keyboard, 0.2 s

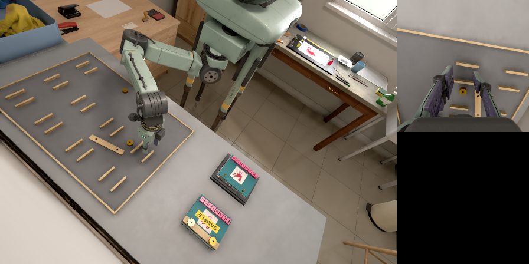R -14 686 377, 1 100 1, -44 1 -90, 41. Base. Camera 1554, 21 80 55, 97 -26 0

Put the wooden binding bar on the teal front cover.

> a47 w4 q2
